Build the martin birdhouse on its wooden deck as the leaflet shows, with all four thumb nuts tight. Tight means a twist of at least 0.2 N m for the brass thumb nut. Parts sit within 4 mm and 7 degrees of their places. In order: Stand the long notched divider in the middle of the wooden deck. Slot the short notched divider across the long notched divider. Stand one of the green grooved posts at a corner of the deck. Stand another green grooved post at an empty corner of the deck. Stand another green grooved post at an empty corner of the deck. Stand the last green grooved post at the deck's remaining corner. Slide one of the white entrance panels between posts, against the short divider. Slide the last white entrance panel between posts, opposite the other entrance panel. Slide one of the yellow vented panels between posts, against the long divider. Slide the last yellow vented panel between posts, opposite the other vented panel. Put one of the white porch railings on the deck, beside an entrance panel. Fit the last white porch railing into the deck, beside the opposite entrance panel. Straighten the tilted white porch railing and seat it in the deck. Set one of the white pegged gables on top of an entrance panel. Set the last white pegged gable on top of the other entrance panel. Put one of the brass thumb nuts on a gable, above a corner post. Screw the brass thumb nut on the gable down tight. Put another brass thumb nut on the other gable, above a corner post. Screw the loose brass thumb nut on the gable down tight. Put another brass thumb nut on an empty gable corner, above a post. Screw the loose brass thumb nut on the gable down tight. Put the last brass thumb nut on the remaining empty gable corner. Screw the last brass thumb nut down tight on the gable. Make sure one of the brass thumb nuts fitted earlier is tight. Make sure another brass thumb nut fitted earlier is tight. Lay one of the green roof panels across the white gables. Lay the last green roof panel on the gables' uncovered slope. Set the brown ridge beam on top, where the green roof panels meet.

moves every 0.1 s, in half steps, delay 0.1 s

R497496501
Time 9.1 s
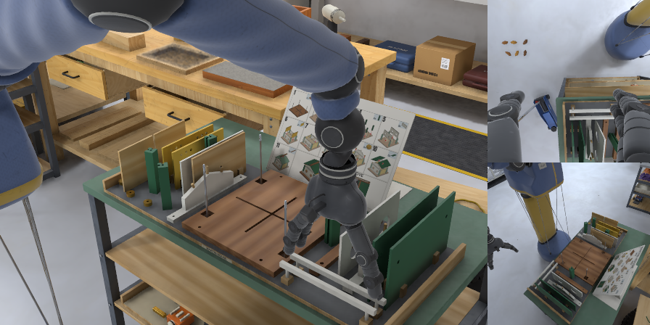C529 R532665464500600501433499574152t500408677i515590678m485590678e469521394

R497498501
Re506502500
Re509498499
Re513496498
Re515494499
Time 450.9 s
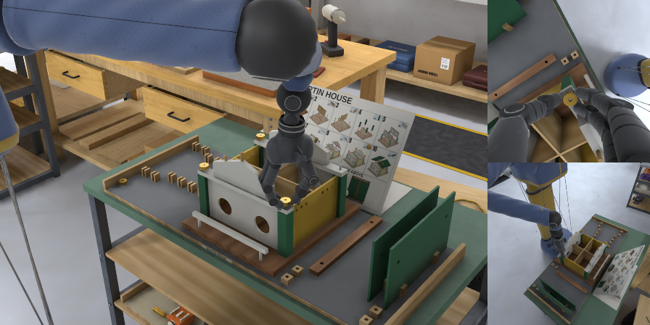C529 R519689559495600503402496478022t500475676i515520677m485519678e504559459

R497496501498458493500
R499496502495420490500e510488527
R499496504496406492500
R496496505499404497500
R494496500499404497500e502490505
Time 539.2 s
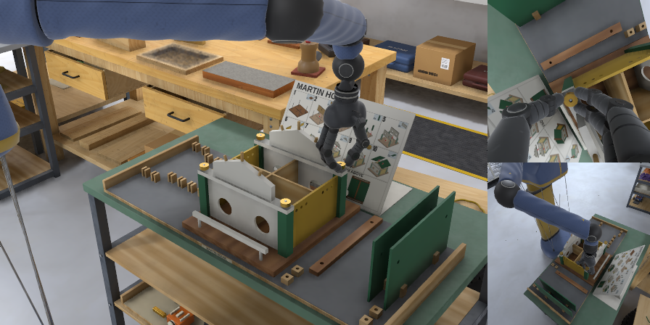C529 R557688602500600500409500458019t500479675i515520677m485521678e512561511

R494496504500400500500t500499500
R494494504501400498500
R493496502501400498500
R494496500500400500500e499474521
R494496500500406500500t500501501i500501500m500496500
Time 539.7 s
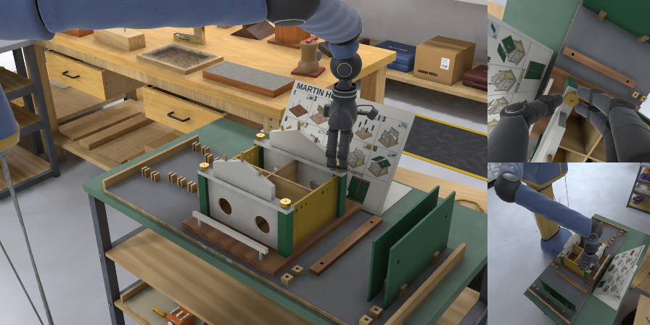C529 R557688603501600500483500401021t500478675i515522678m485522678e512553514

R493494502500436500500t500502501m500495500
R496496499500478500500m500501500
R498496499500534500500t500499500i500499500m500499499
R500496500500582500500t500503498i500496499m500495498
R501498498500600500500t500508497i500492498m500491497
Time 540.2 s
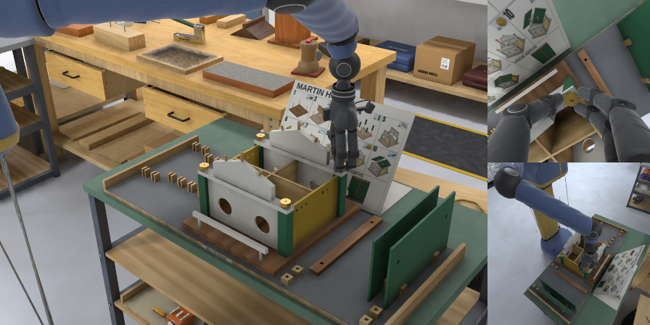C529 R556688603501600499501499400020t500479676i515523678m485521678e512553514

R501498498500600500500t500513495i500489497m500488496
R501496498500598500500e502530501
R499496497498598499500t500509497i500493498m500491497
R499496497498600499500t500504499i500498499m500496499
R499498496501596498500t500499500i500501500m500501500
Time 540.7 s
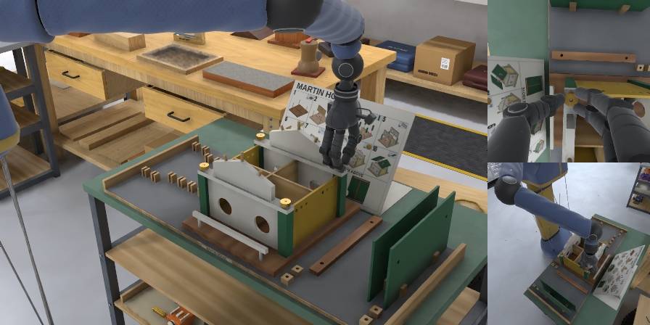C529 R557688602500600499418499442014t500482675i515519677m485519677e512561511

R497496497500538500500t500498500i500503500m500502500
R496498501500456500500m500502500e500490517
R496496505500410500500
R494496504500400500500i500499500
R494496504500400500500i500499500
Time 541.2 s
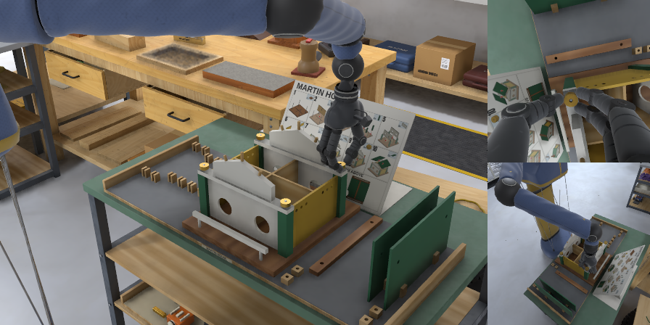C529 R557688602500600499428499431019t500480675i515522677m485521678e512558512

R493496502500400500500
R493494502501400498500e500470517
R494496500501400498500t500499502i500502501m500501501
R493494502500426500500t500499501i500501500m500499500
R494496500500462500500t500504499i500496499m500495499
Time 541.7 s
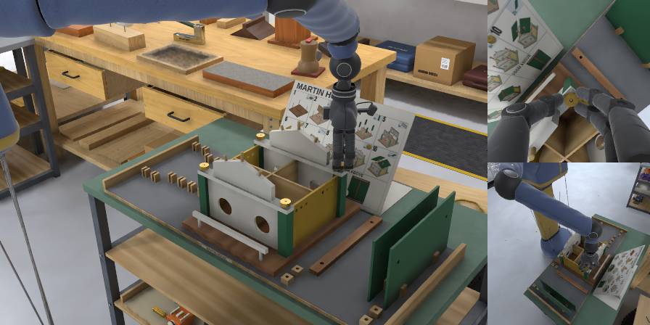C529 R556688603501600499513499401020t500479676i515522678m485522678e512551515

R498496499500486500500t500510496i500491498m500491497
Rt500512495i500489497m500489496
Rt500511496i500489497m500489497
Rt500511496m500490497
R496496501500502500500i500491497
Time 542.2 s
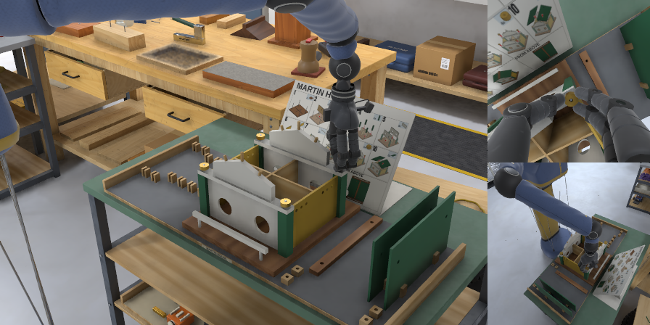C529 R556688603501600499523499403014t500483675i515519677m485519678e512550515

R497496501500532500500
R500496500500574500500t500510496
R503496499500596500500m500491497
R501496498500600500500m500490497
R501496498501600498500e501530496
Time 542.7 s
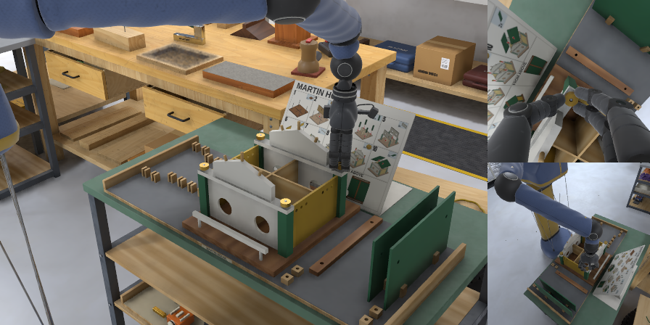C529 R557688603500600499459499409014t500483675i515519677m485519678e512557513

R499496497501600498500
R499496497500598500500t500505498i500495498m500495498
R499496496500598500500t500501500i500499500m500501500
R499496497498560499500t500499500i500502500m500502500
R496498501498480499500t500497500i500503500m500503500
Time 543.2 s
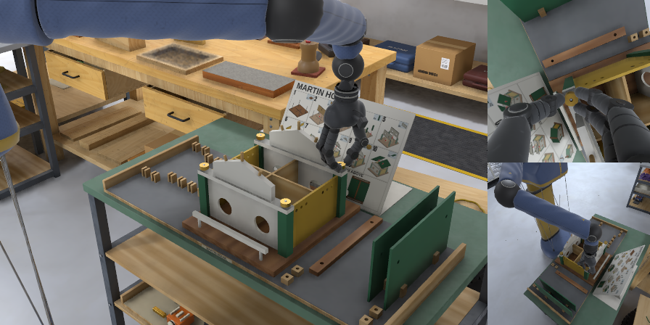C529 R557688602500600499405500469016t500481676i515520678m485521678e512563510

R494496504500420500500e501480522
R494496504500402500500
R495496502500400500500t500499500
R494496500500400500500t500498500
R493496502500400500500e502472520
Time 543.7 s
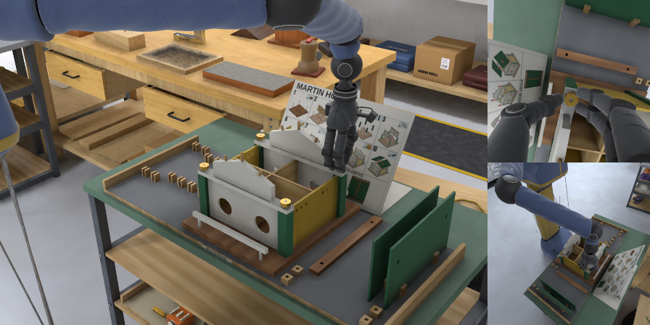C529 R557688603501600499462499407021t500479676i515523677m485523678e512556513

R493496502500400500500t500497501
R493494502500416500500t500502501i500496500m500495500
R494496500500450500500i500496501
R498496499500500500500t500504500
R500496500500556500500t500501500i500500499m500499500
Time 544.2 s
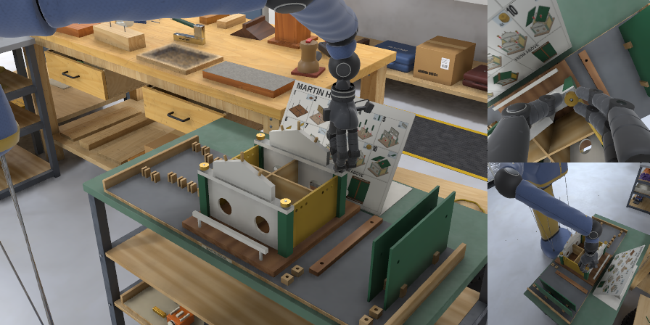C529 R556688603501600499517499402018t500479676i515521679m485520678e512551515

R500498500500592500500t500504498i500497498m500496498
R501498498500600500500t500509496i500494497m500492497
R501496498500600500500t500512495i500491497m500489496
R501496498501600498500e499528496
R499496497501600498500t500507498i500494499m500493498
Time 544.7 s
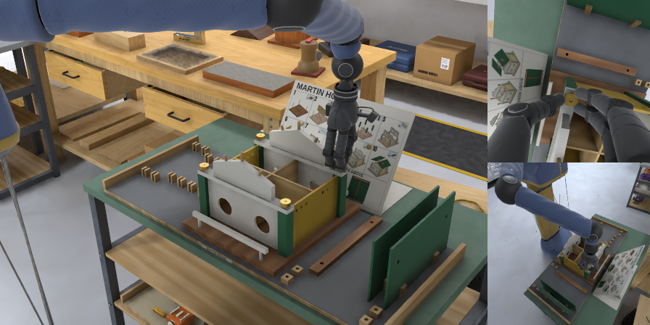C529 R557688602500600499432500427014t500482675i515519677m485520678e512559512

R497496497500598500500t500501500i500499500m500498500
R499496497500578500500t500498500i500502500m500501500
R497496501500506500500t500497500i500503500m500503500
R496496505500434500500
R494496504500404500500e500474523
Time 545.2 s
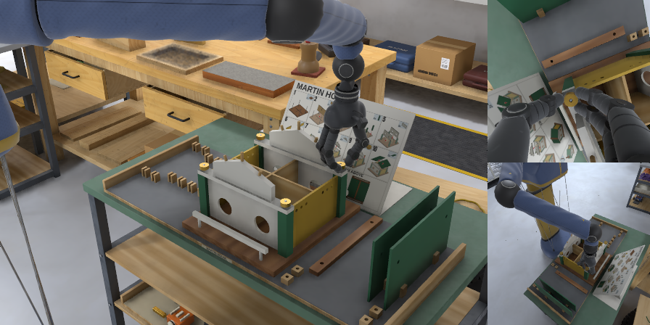C529 R557688602500600500415500448020t500479676i515522677m485522678e512562511

R493496502500398500500
R495494502501398498500t500499500
R493496502500400500500
R494496500500400500500
R495496502500408500500t500503501i500496501m500495500
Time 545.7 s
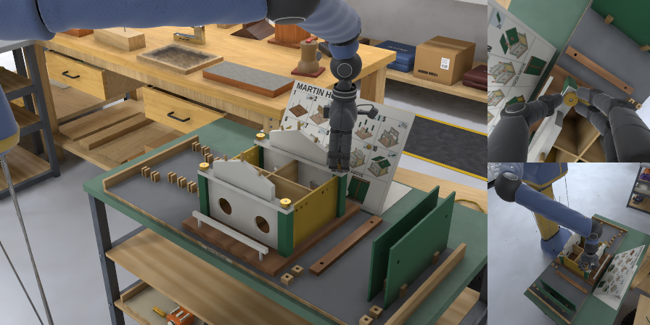C529 R557688603501600499495499400022t500478676i515522677m485522678e512553514

R494496500500442500500
R496496501500474500500t500503501m500495500e500492511
Rt500500499i500499499m500498499
R497496501500498500500t500505498i500496498m500496498
Rt500509495i500492496m500492496
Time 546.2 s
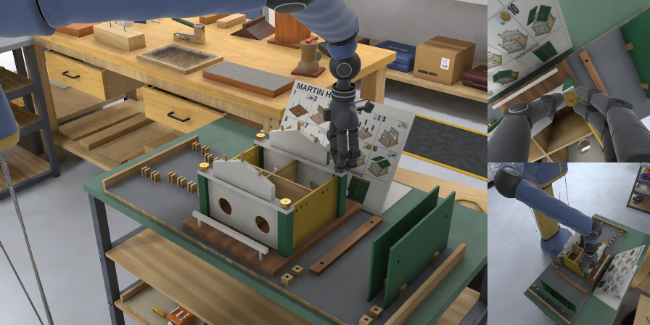C529 R556688603501600499524499403017t500480676i515520678m485520678e512550515

Rt500511495i500491496m500491496
R497496501501510498500i500490496m500490496
R498496499501550498500t500511496i500490497m500490497
R500494500500586500500
R502494501500600500500m500490497
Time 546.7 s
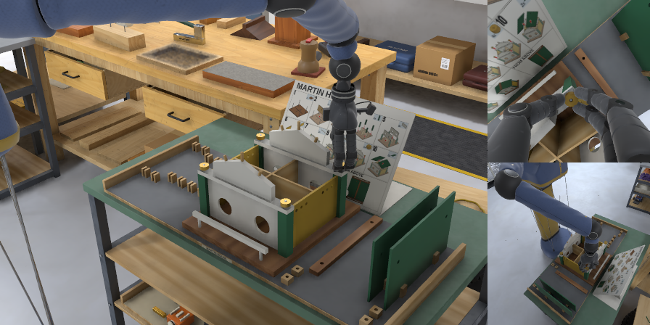C529 R557688603501600499489499401014t500482675i515519678m485519678e512554514

R500496500500600500500
R501496498501598498500e499530496
R499496497501600498500t500509497i500492497m500492497
R499496496500600500500t500503499i500497499m500497499
R499496496500594500500t500499500i500501500m500501500
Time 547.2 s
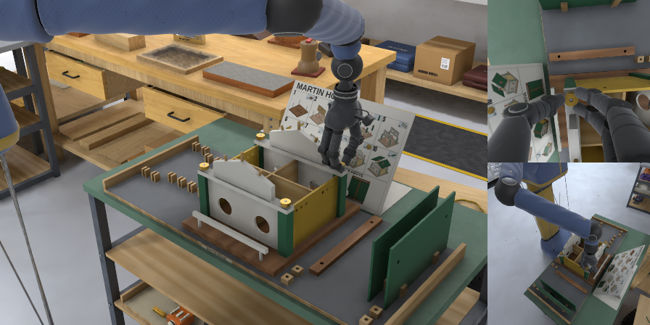C529 R557688602500600500412500452014t500482676i515519678m485519678e512562510

R496496499500530500500t500498500i500502500m500502500
R495496502500448500500t500498500i500503500m500503500e502486520
R494496504498408499500
R494494504500400500500
R495496502500400500500
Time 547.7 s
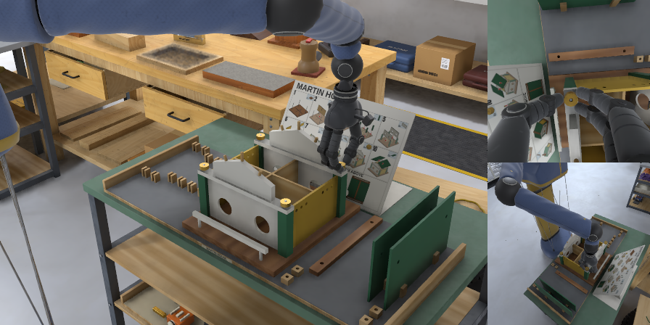C529 R557688603500600499436500423020t500479676i515522678m485522678e512558512

R494496500500400500500t500499500
R493496502500400500500t500498500e502472520
R494496500500402500500t500501501i500498500m500498500
R496494501500430500500t500503501i500496500m500496500
R496496499500468500500m500496500
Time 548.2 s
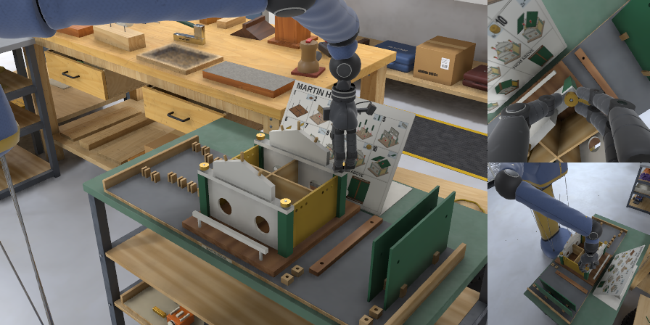C529 R556688603501600499518499402019t500479677i515521678m485521678e512551515

R498496499500522500500t500501500i500499500m500500501
R500496500500574500500t500503498i500498499m500498499
R501498498500598500500t500508496i500494498m500493497
R501498498501600498500t500513494i500491496m500489495
R498496499501600498500m500489496e503528499
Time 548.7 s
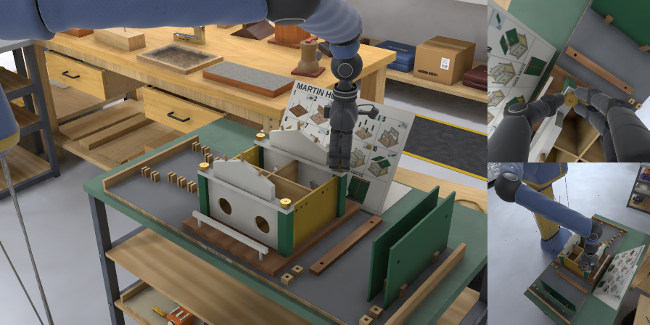C529 R557688602501600499449500414014t500482675i515518677m485520677e512557512

R498496499500600500500i500492497
R499494497500598500500t500505498i500497499m500495499
R497494497500598500500t500499500i500501500m500501500
R496496499500554500500t500498500i500502500m500502500
R495496502500472500500t500497500i500503500m500503500
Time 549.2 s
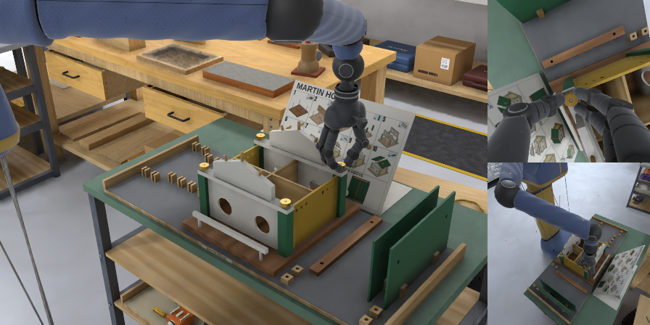C529 R557688602500600500405500469017t500481676i515519677m485521678e512563510

R496494505500416500500
R494496504500400500500t500499500m500501500e500476523
R495498502500400500500
R495496502501400498500
R493496502500400500500
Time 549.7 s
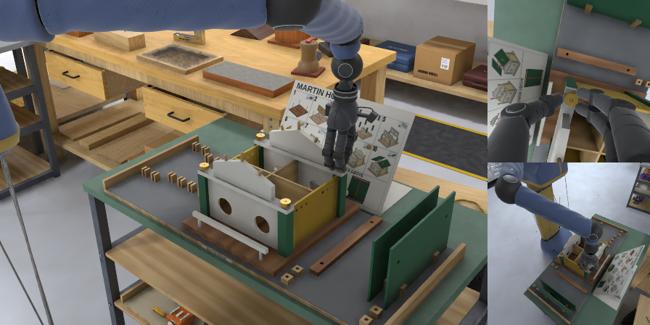C529 R557688603501600500464500407021t500479676i515522677m485523678e512556513

R494496500500400500500
R496494501500420500500t500503501i500502501m500496500e501478515
R494496498500456500500
R496496501500482500500m500496500
Ri500499500m500499500
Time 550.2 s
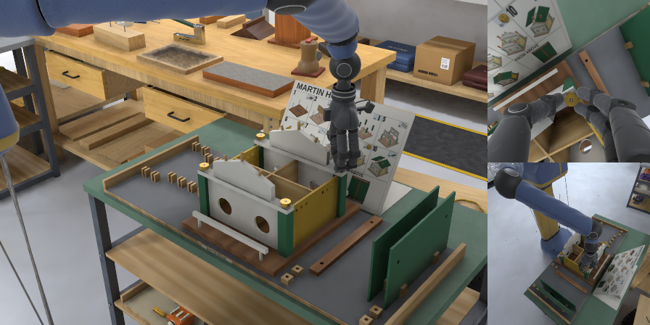C529 R556688603501600499523499403018t500481677i515524678m485521678e512551515

Rt500504498i500495499m500497499
Rm500496498
Rt500506498i500494499m500494498
R498496499501524498500t500506498i500495499m500494498
R500496500501566498500t500508497i500495498m500493498
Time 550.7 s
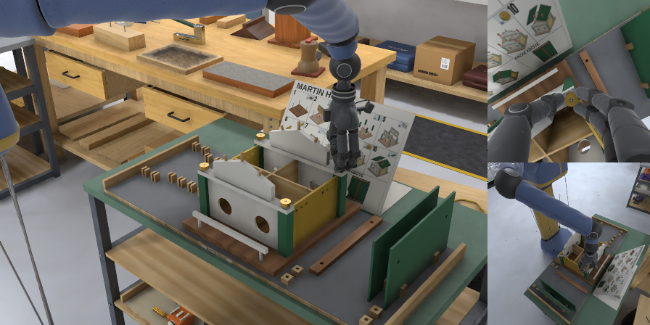C529 R556688603501600499516499401015t500482676i515520678m485520678e512552515

R500496500500592500500t500509497i500494498m500492498
R501496498500600500500t500510496i500493498m500491498
R501496498500600500500t500512495i500491497m500490497e500528500
R499496497500598500500t500513495
R499496497500598500500t500508497i500495498m500494498
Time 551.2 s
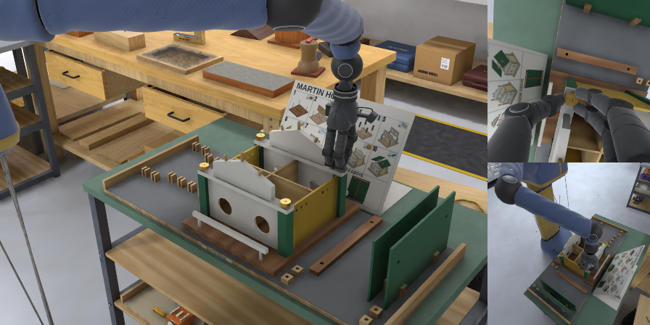C529 R557688603500600500431500428014t500483676i515519677m485519678e512559512

R499496496498600499500t500501500i500499500m500499500
R498496495498574499500t500499500i500501500m500502500
R496496499501498498500t500497500i500503500m500503500
R495496502500428500500t500497500i500504500m500504500e500482519
R494496504500402500500
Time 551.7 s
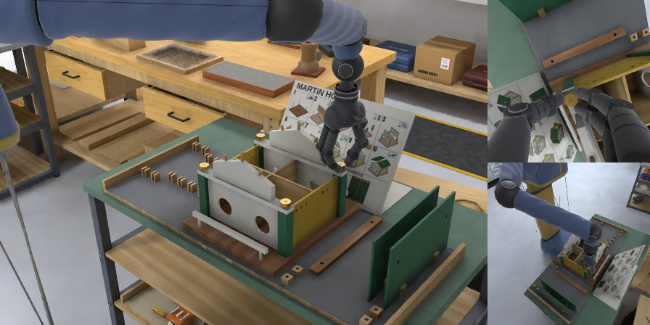C529 R557688602500600499416500446020t500479676i515522678m485522678e512561511

R494496504500398500500i500501500m500501500
R495496502500398500500t500498500i500499500
R493496502500400500500t500497500i500499500
R493496502500400500500e502474518
R494496500500410500500t500504500i500496501m500495500
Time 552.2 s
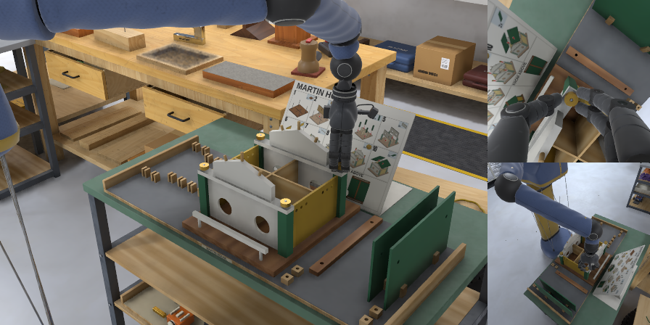C529 R557689603501600499497499400024t500476677i515523678m485523678e512554514

R496494501500444500500
R496496499500490500500t500505500i500496500m500495500
R498496499500546500500t500501499i500499499m500499499
R500498500500586500500t500504498i500496498m500496498
R500498500501600498500t500508496i500494497m500493497e501534496
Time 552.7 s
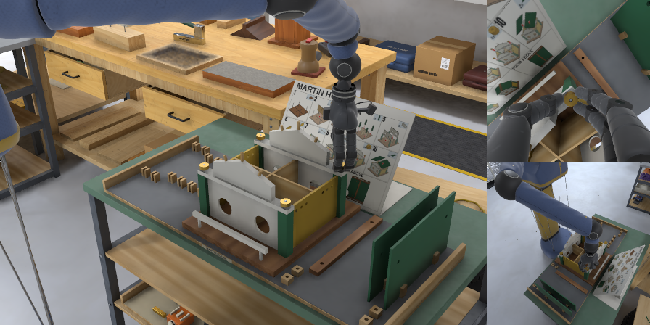C529 R557688603500600499487499401017t500481676i515519678m485521678e512555514

R500496500501600498500t500511496i500492497m500490497
R498494499500598500500t500512495i500491497m500490496
R499496497500600500500t500508497i500494498m500492497
R499496497500600500500t500502499i500498499m500498499e499530497
R497494497500590500500t500499500i500501500m500501500
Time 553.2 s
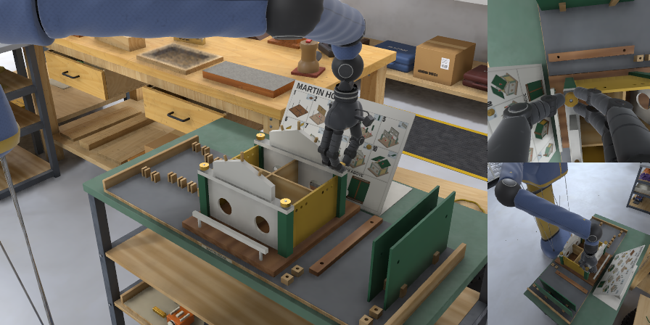C529 R557689602500600500411500454014t500482675i515518677m485520678e512562510

R496494499500522500500t500497500i500503500m500503500
R497496503500444500500i500503500
R496496505500406500500e499476525
R494496504500398500500
R495494502501398498500
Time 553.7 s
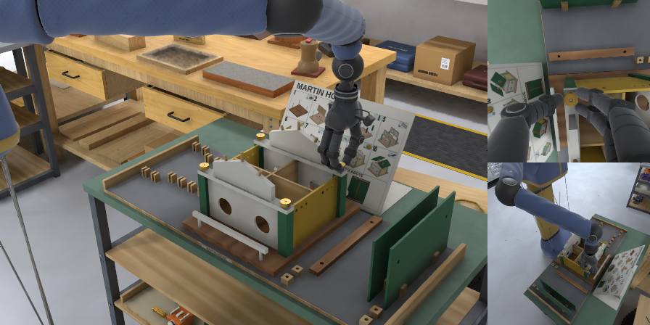C529 R557688603500600499438499422021t500479675i515522677m485522678e512558512

R492498499500400500500
R493496502500400500500t500499500
R494498500500404500500t500501501i500498500m500498500
R496496501500434500500t500502501i500497500m500496500
R496496501500468500500i500497501
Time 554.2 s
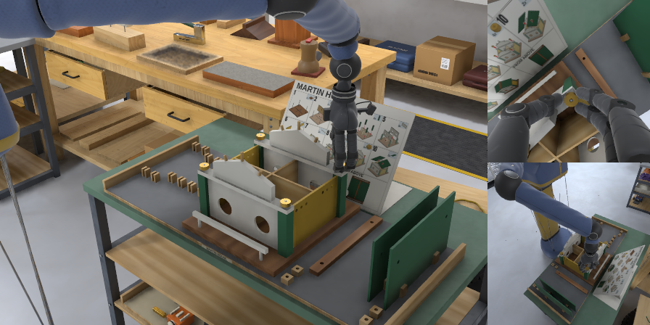C529 R556688603501600499519499402019t500479676i515521677m485521678e512552515

Rt500502501i500500501m500501501
Rt500502499i500498499m500498499e501500509
Rt500507497i500494498m500494498
Rt500510495i500491497m500491497
R496496499500504500500i500492497
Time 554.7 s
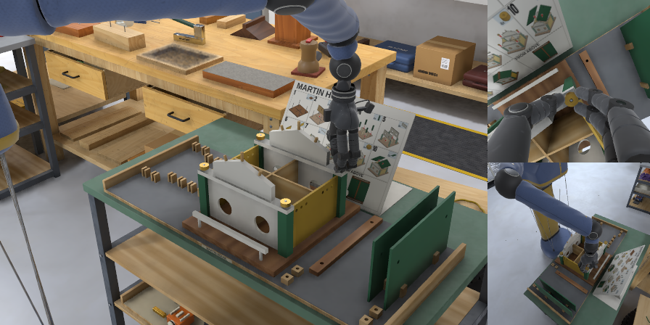C529 R556689603501600499523499403015t500482675i515520678m485520678e512551515

R498494499501538498500t500508497i500493498
R500494500501578498500
R500494500500596500500
R500496500500598500500t500510496i500492497m500491497
R500496500500598500500t500512496i500491497m500490497e499528502
